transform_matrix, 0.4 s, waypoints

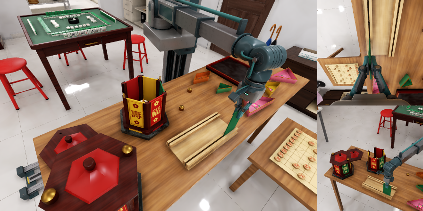R 106 894 145, -1 3 -100, 21 -98 -3, 3. Base. Camera 574 1157 577, -31 -65 -69, -92 39 5
matrix: 0.977 0.214 -0.008 0.106 0.214 -0.976 0.034 0.894 -0.001 -0.035 -0.999 0.145; gripper: 0.003
base: 0.000 0.000 0.000

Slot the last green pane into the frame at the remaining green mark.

matrix: 0.909 0.417 -0.010 0.140 0.417 -0.909 0.025 0.874 0.001 -0.027 -1.000 0.267; gripper: 0.000
